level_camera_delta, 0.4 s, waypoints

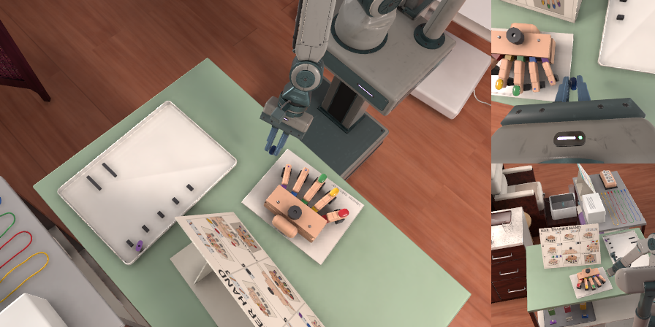R 132 962 468, -23 88 -41, -87 0 48, 14. Base. Camera 1904, 6 91 40, 100 -7 0

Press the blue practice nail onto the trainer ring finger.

R589505480500497500494 B500500500
